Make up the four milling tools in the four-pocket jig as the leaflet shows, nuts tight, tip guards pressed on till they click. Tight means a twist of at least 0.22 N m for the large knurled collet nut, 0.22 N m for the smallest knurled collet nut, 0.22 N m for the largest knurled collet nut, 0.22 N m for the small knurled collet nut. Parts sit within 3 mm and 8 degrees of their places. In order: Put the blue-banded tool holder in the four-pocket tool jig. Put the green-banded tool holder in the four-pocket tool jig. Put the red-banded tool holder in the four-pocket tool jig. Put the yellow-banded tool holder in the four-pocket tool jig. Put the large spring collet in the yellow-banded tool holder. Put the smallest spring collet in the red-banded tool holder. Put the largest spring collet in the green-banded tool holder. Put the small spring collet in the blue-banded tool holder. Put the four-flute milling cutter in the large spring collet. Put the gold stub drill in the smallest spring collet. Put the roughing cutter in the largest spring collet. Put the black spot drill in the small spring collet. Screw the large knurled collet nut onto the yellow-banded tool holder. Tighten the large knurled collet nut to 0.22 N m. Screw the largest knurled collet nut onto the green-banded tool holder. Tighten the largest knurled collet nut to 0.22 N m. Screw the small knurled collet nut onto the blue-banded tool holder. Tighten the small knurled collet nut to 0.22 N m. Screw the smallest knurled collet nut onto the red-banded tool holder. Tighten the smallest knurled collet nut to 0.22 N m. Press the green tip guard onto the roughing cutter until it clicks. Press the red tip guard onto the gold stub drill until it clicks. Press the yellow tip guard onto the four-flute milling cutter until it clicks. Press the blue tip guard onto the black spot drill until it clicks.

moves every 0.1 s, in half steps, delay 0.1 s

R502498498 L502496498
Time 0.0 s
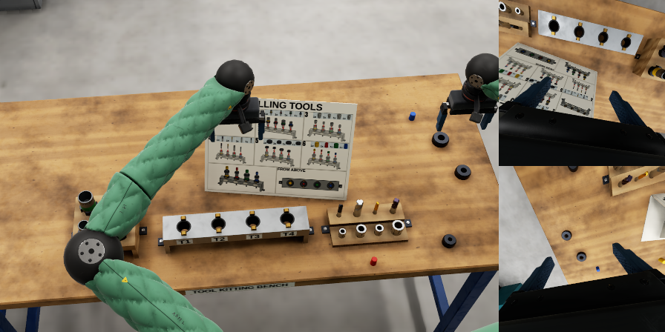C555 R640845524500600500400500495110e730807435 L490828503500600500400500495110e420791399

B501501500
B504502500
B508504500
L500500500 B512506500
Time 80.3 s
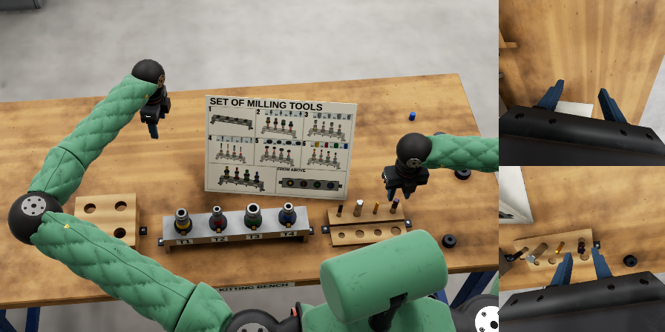C555 R601881492500600500599500515036e722813461 L431872547500600500518500598065e381807430

R502502498
R502518498
R500534498
R500542498e494520511
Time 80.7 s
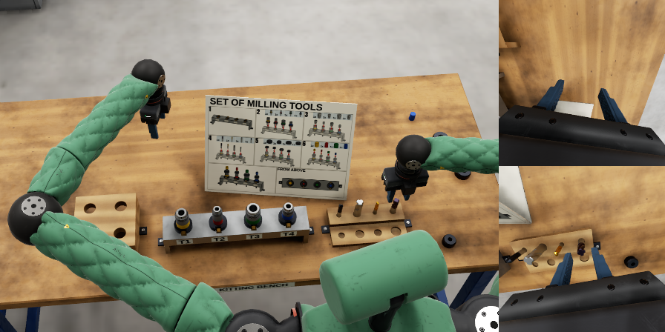C555 R601884492500600500599500515036e722814462 L431872547500600500518500598065e381807430

R502542500e496518509
R502534498e494516509
R502522498
R502508498
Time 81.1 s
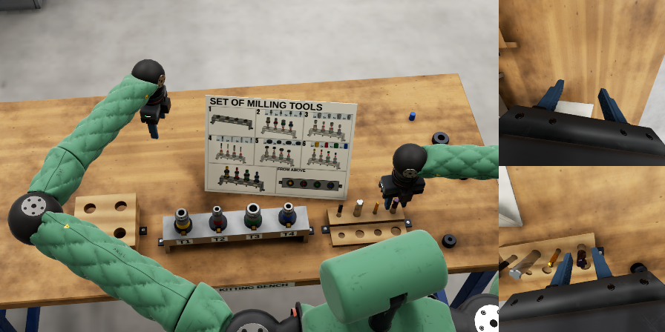C555 R600893492500600500599500515036e722818463 L431872547500600500518500598065e381807430

hold
hold
R502498500500500500464
hold
R502498498
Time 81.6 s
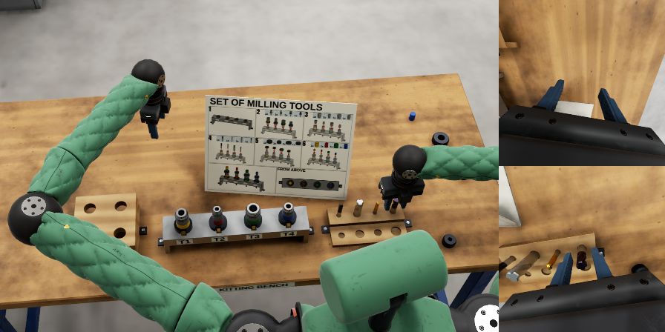C555 R601894492500600500599500515033e722818463 L431872547500600500518500598065e381807430

hold
hold
hold
R502484498
R502458498
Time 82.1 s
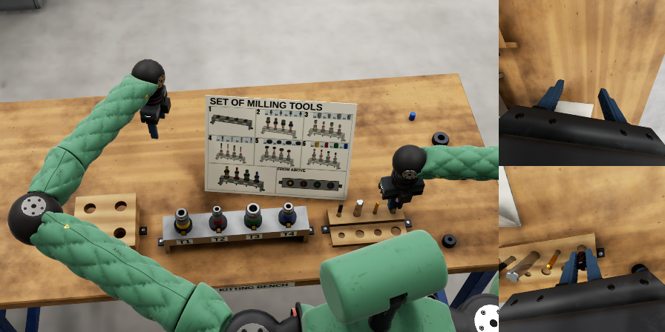C555 R600894492500600500599500515015e722818463 L431872547500600500518500598065e381807430

R496428499
R487406496e487458508
R470402493e473452521
R448412491500500500500e451456542
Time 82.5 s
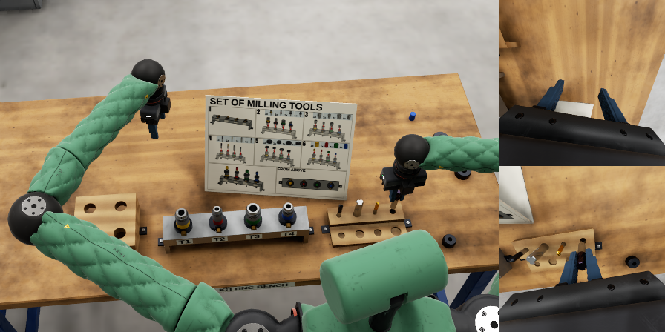C555 R599880492500600500599500515015e721812463 L431872547500600500518500598065e381807430

R423428490e432458559
R408446487e417460568
R399462484e406466572
R399472484e403474569
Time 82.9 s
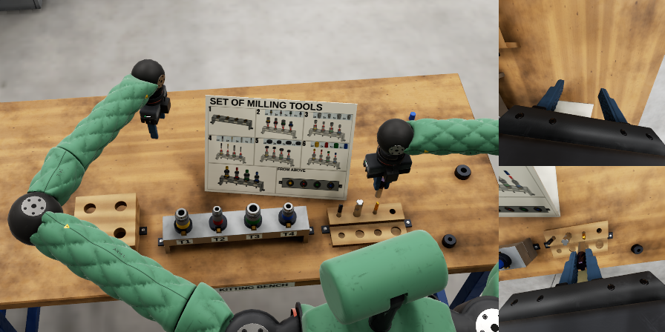C555 R583864490500600500599500515015e707801474 L431872547500600500518500598065e381807430

R399476484e398478566
R395478483e392480563
R397480484e392482555
R395480483
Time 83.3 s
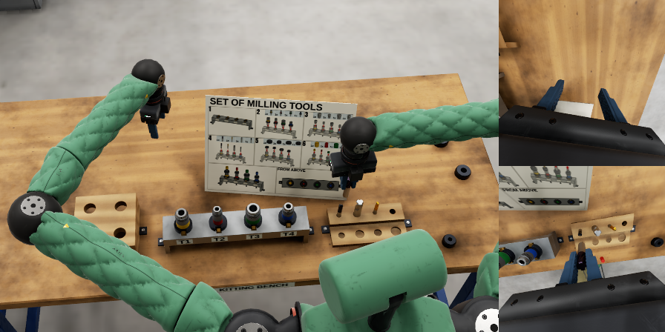C555 R560859487501600500599499515015e685794488 L431872547500600500518500598065e381807430

R395478483
R395480485
R397480484
R395480483e387486527
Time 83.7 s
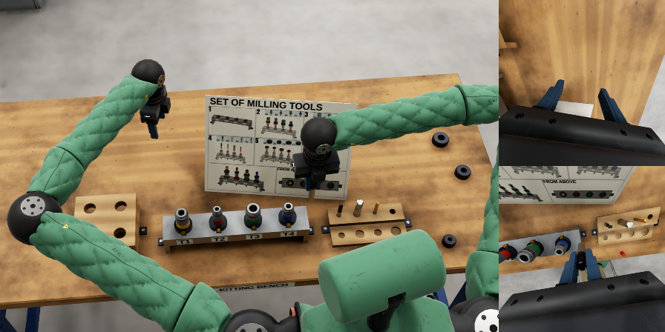C555 R536855484501600500599499515015e661789497 L431872547500600500518500598065e381807430

R395480483
R395480483
R395480485
R397478484
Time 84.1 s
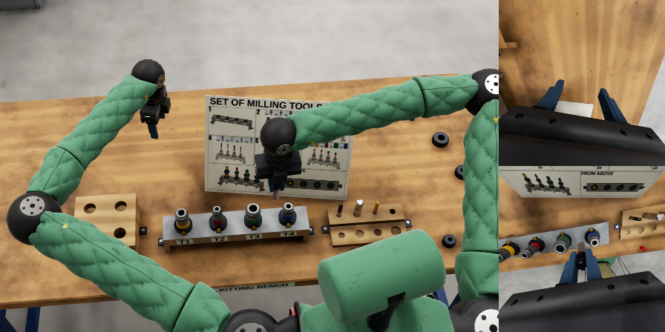C555 R512851480501600500599499515015e636785501 L431872547500600500518500598065e381806430

R395478485
R397478484
R395480483
R397482483
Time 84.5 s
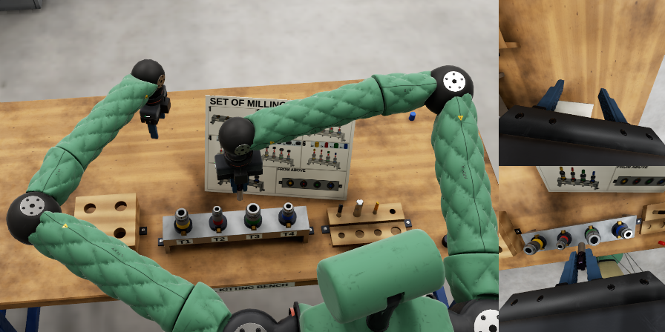C555 R488847477501600499599499515015e612783501 L431872547500600500518500598065e381806431

R397486484
R398496486
R406514487
R427534489
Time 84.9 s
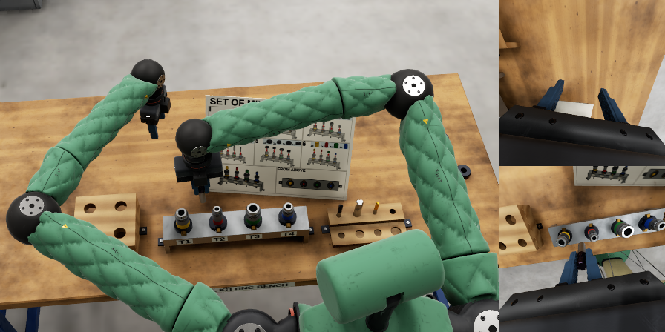C555 R464846474501600499599499515015e588783497 L431872547500600500518500598065e381806431

R454542492
R479540496
R498526498
hold
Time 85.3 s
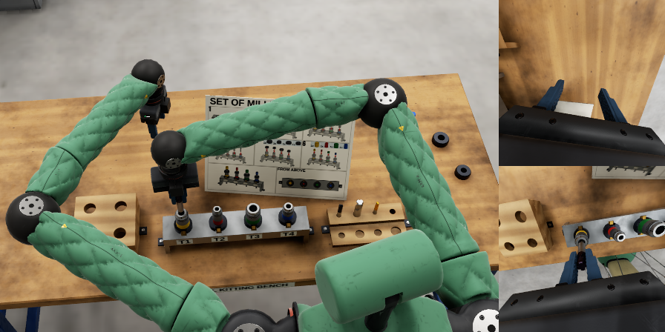C555 R452854472500600500599500515015e577787495 L431872547500600500518500598065e381806431

R504498497
hold
hold
R502500500
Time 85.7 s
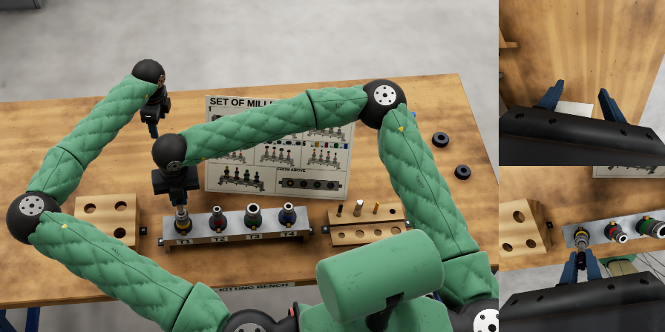C555 R453856472500600500599500515015e577788496 L431872547500600500518500598065e381806431

R502504500
R502506500
R504506497
R504506497
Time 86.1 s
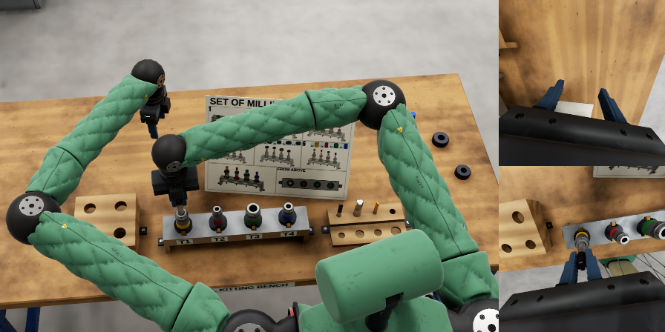C555 R452857473500600500599500515015e576789496 L431872547500600500518500598065e381806431

R502506498
R502508498
R502508498
R502506498
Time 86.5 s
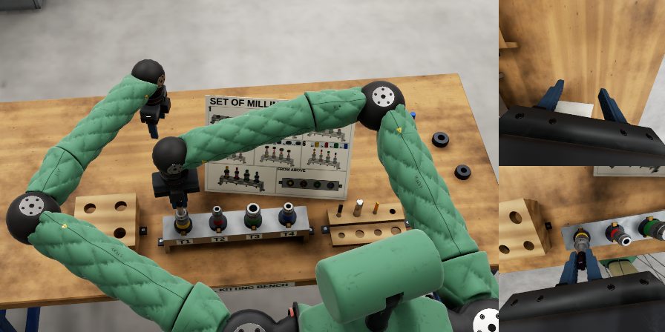C555 R453860473500600500599500515015e576790496 L431872547500600500518500598065e381806431

R502506498
R502508498
R504508497
R504506497
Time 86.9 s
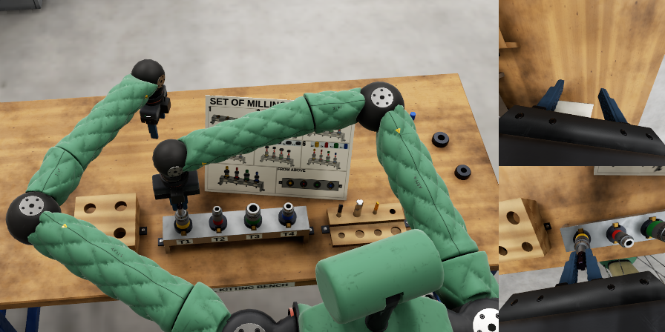C555 R452862473500600500599500515015e576791496 L431872547500600500518500598065e381806431

R502506500
R502508500
R502508498
R502506498
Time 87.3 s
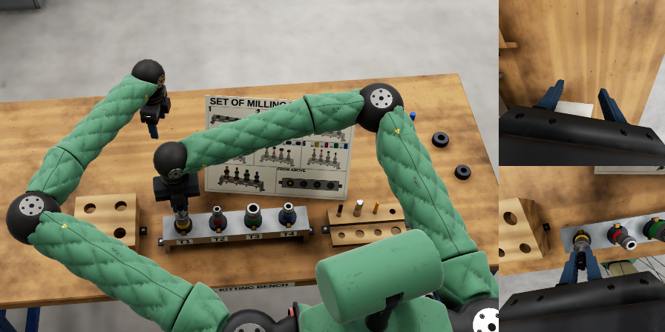C555 R453865473500600500599500515015e576792497 L431872547500600500518500598065e381806431

R502506498
R502508498
R504508497
R502496498
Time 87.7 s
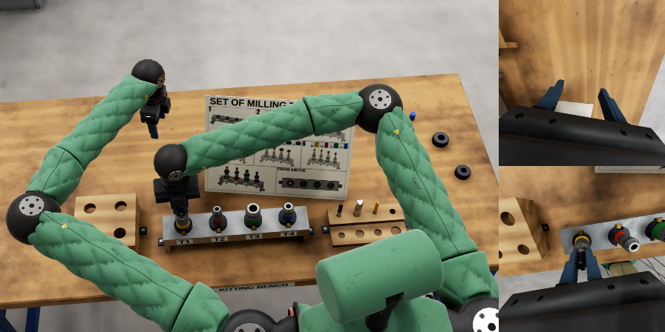C555 R452866473500600500599500515015e576793497 L431872547500600500518500598065e381806431

hold
hold
hold
R504496497
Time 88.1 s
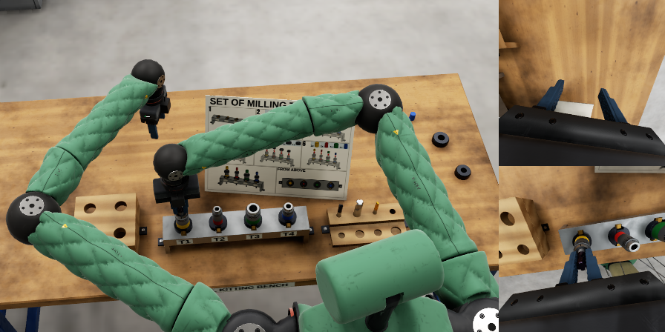C555 R452866473501600500599500515015e575793497 L431872547500600500518500598065e381806431

hold
R502496498500500500515
hold
hold
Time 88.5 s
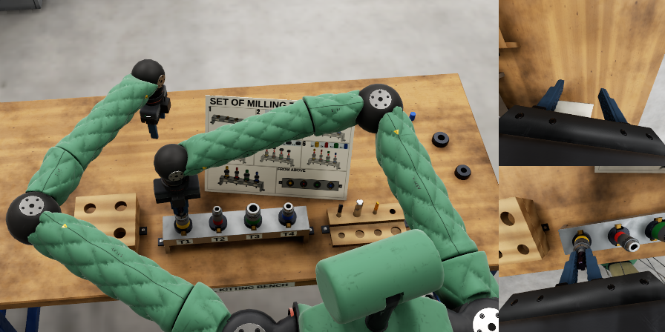C555 R453866473500600500599500515015e576793497 L431872547500600500518500598065e381806431

hold
R504498497
hold
R502486498
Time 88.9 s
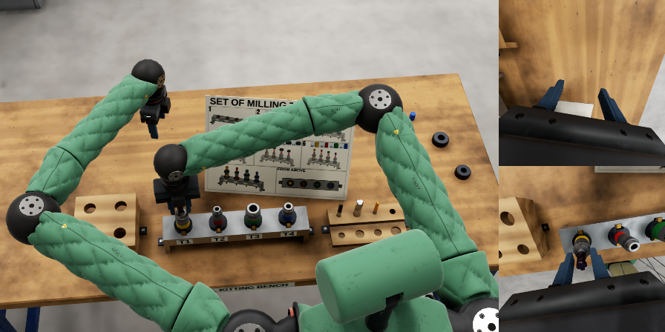C555 R453867473500600500599500515030e576793497 L431872547500600500518500598065e381806431

R502460498
R506438499
R514428499
R533436502
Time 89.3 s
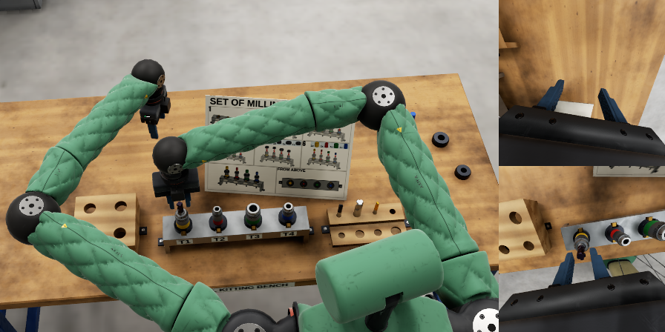C555 R453857473500600500599500515030e577790496 L431872547500600500518500598065e381806431

R564462506500498500500
R590486512
R604504513
R606514511500498500500
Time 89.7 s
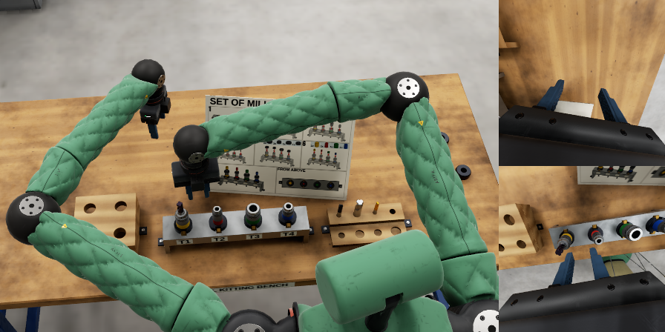C555 R468851475500600500599500516030e589785498 L431872547500600500518500598065e382806431

R604518511
R602518512
R606520511
R606520511500498498500
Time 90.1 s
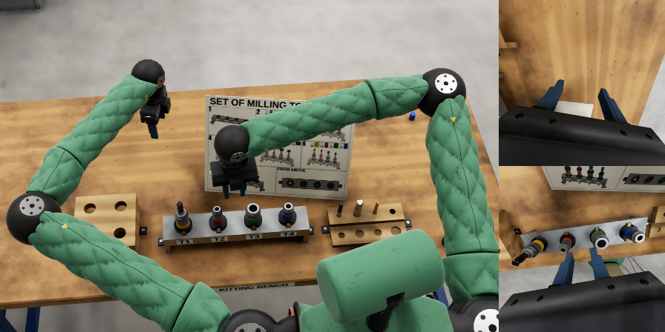C555 R491855478500600500599500517030e611786502 L431872547500600500518500598065e381806431

R606518511
R606518513500498500500
R606518513
R604518511
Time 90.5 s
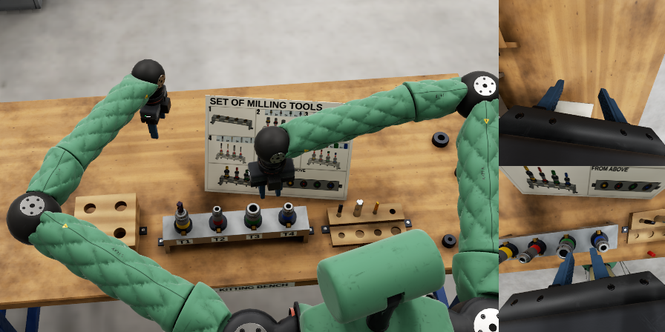C555 R514860481499600500598501519030e635789503 L431872547500600500518500598065e381806431

R604518511
R604518511500498498500e598524482
R606518513e601520475
R604518511500498500500e600522469
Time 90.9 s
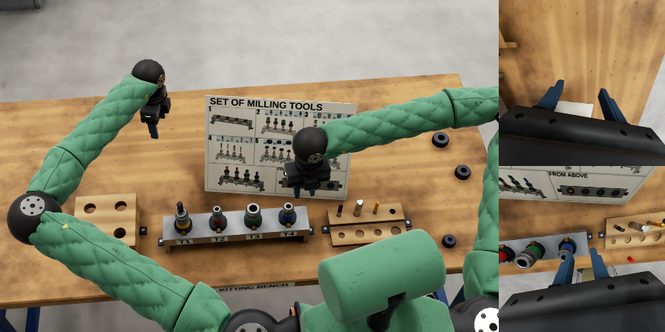C555 R537865484500600500598500519030e658793499 L431872547500600500518500598065e381806430

R604518511
R602516512
R604518513500498498500
R604520511e591526451
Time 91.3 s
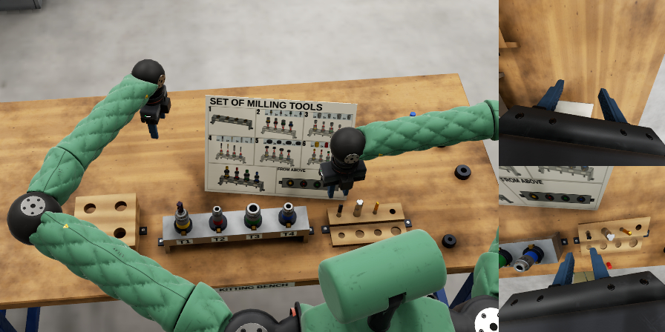C555 R560869487499600500598501520030e683798490 L431872547500600500518500598065e381807430

R606522511e593528444
R596526511e584536448
R581538509500498500500e567536455
R560542507
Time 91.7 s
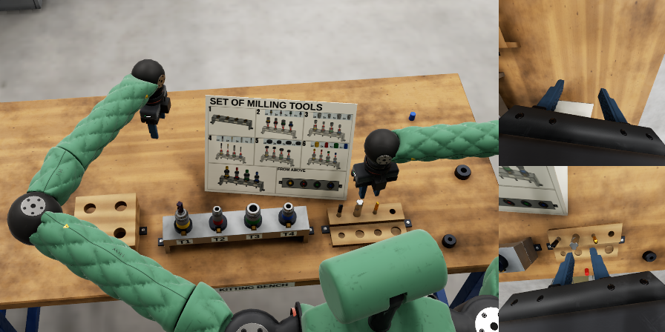C555 R581875490500600500598500521030e704804478 L431872547500600500518500598065e381807430

R533536504
R512526500
hold
R502500498
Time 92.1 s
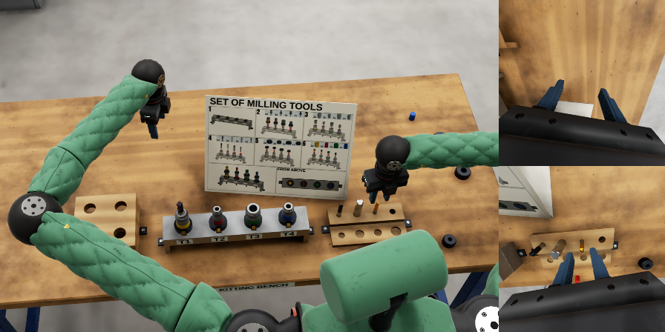C555 R587883491500600499598500522030e711810473 L431872547500600500518500598065e381807430

hold
hold
R502516498
R502536498
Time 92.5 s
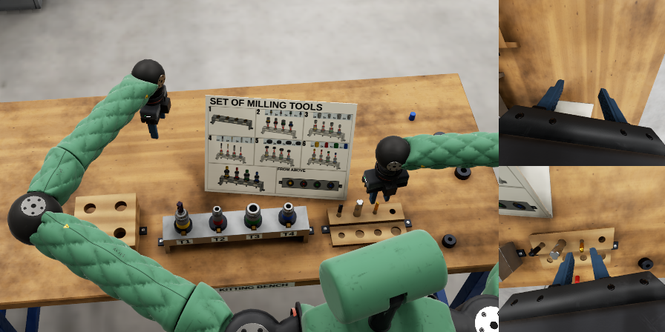C555 R588883491500600500598500522030e711810472 L431872547500600500518500598065e381807430

R502544500
R502542500
R502532498e490516510
R502524498
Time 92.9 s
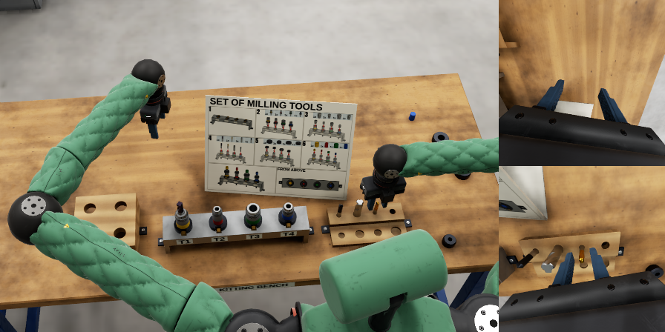C555 R588893491500600500598500522030e711815474 L431872547500600500518500598065e381807430

R502510498
hold
hold
R502498498502500500470
R502498498
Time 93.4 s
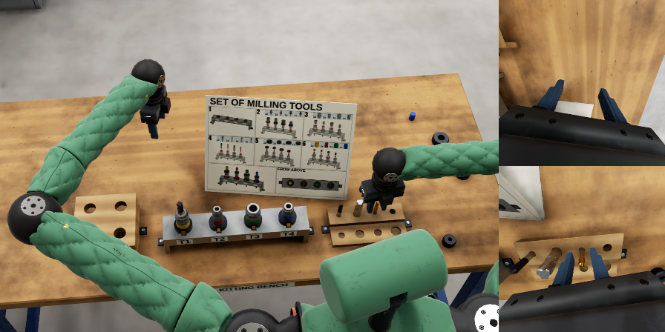C555 R588895491500600500598500522030e710816474 L431872547500600500518500598065e381806430

hold
hold
R502482498
R502456498
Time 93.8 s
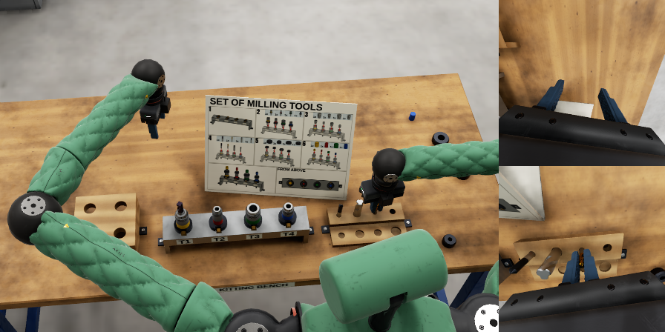C555 R588896491500600500598500522009e710816474 L431872547500600500518500598065e381806430

R498430498
R489410496e490454502
R470402493
R447410489
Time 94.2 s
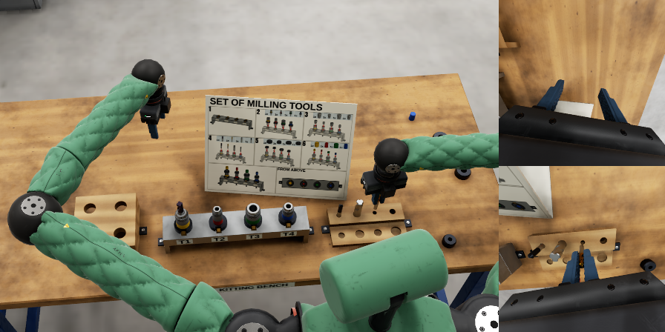C555 R586882491500600501598500522009e710809473 L431872547500600500518500598065e381807430

R426426487
R412446486e415460555
R404458485
R399468482
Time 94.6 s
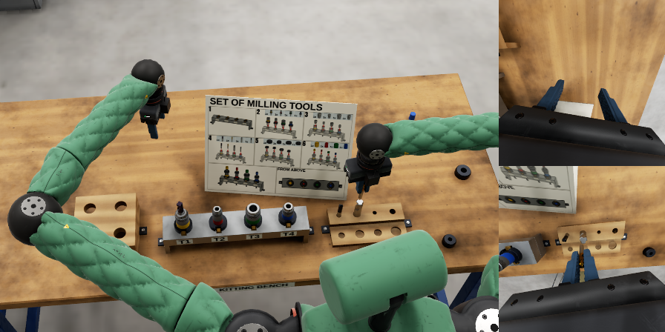C555 R571866489500600500598499522009e696798482 L431872547500600500518500598065e381807430

R397476483
R399478482e393482548
R399478482e394482542
R397478483e389486537
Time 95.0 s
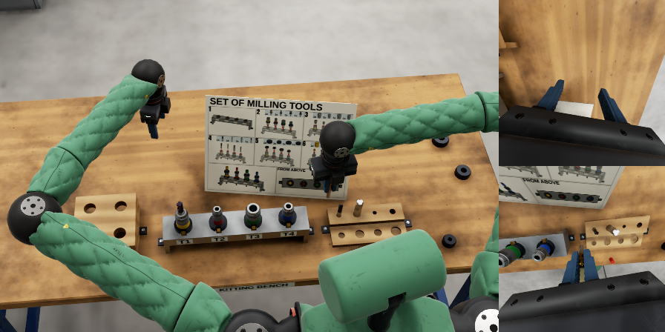C555 R548860485501600500598499522009e673792493 L431872547500600500518500598065e381807431

R397480483e392490532
R397478483e389490527
R397478481e388492523
R397480481e389494517
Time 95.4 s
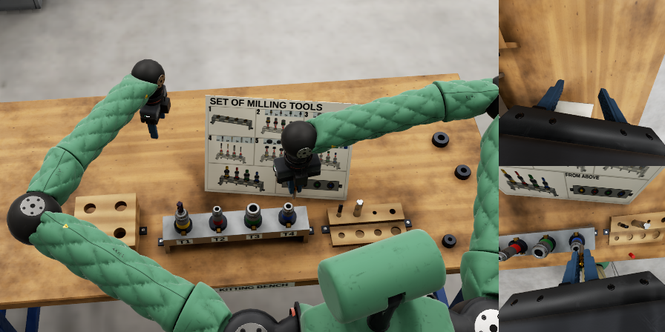C555 R524856482501600500598499522009e648787500 L431872547500600500518500598065e381806430

R399478482e388496511
R397478483e392500508
R397478483e391498502
R397482483e390500498
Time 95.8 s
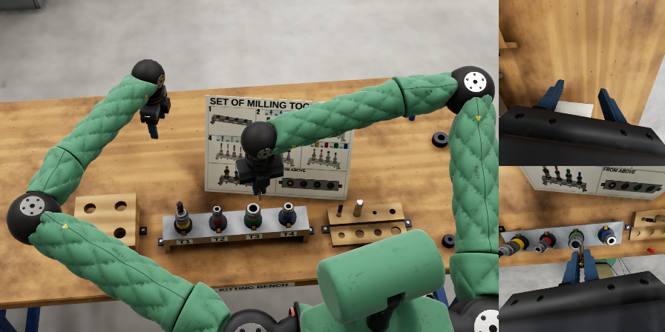C555 R501852478501600500598499522009e624784502 L431872547500600500518500598065e381806431

R405492483e400508496
R422508486e416518497
R445522490e437524500
R477526494
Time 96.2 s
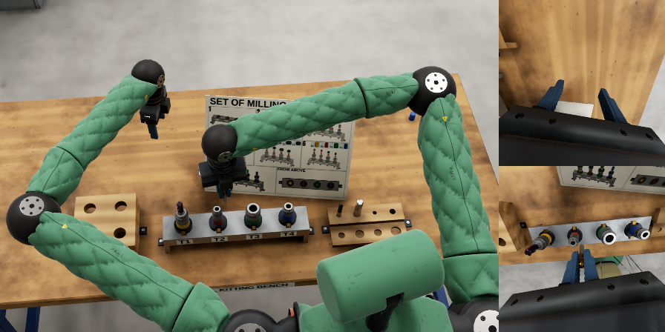C555 R480851475501600500598499522009e603783500 L431872547500600500518500598065e381806431

R495520497
R502508500
hold
hold
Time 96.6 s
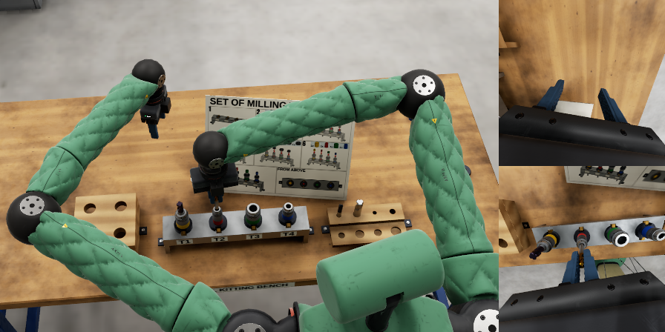C555 R476856474500600500598500522009e599785500 L431872547500600500518500598065e381806431

hold
R502502498
R502506498
R504506497
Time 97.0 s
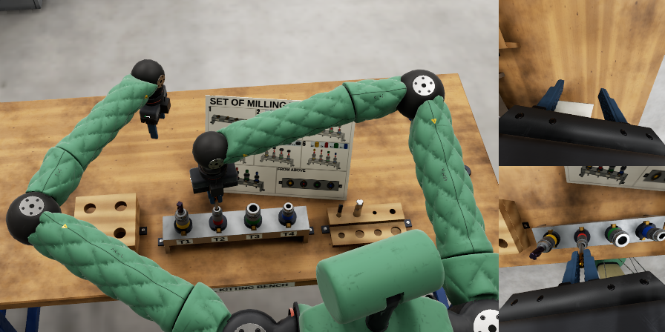C555 R476857474500600500598500522009e599785500 L431872547500600500518500598065e381806431

R504506497
R502508498
R502508498
R502508498
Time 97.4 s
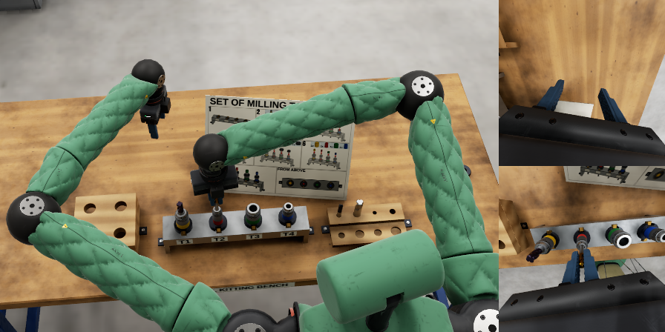C555 R476859474500600500598500522009e598787501 L431872547500600500518500598065e381806431

R502508498
R502506498
R504506497
R504508497
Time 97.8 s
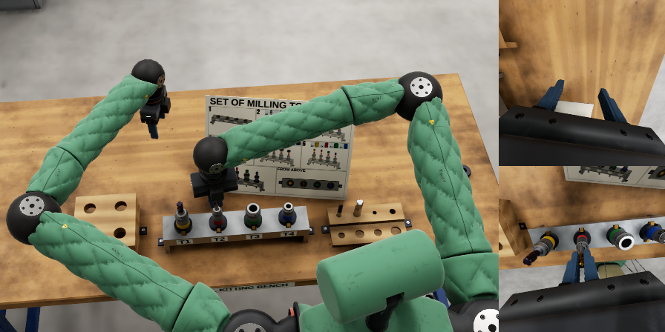C555 R476861474500600500598500522009e598788501 L431872547500600500518500598065e381806431

R502508500
R502506498
R502506498
R502506498
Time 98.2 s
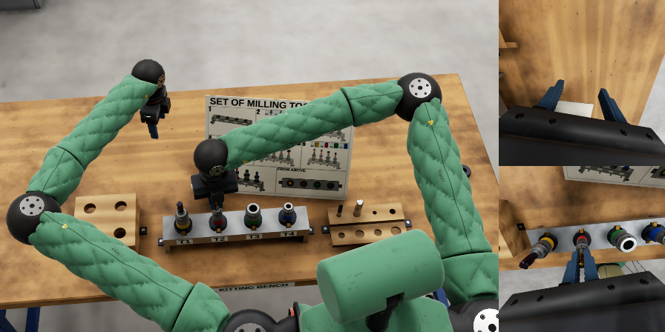C555 R476864474500600500598500522009e598789501 L431872547500600500518500598065e381806431

R504506497
R504508497
R502508498
R502496498
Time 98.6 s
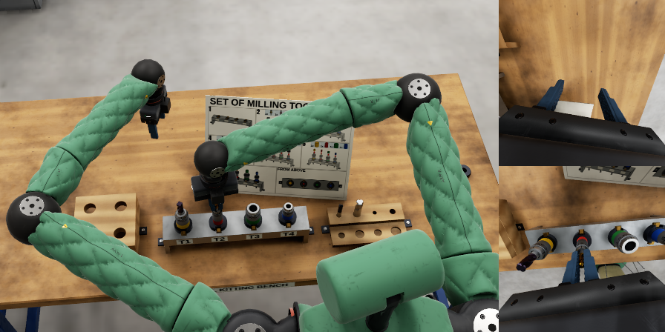C555 R476865474500600501598500522009e598790502 L431872547500600500518500598065e381806431

hold
hold
hold
hold
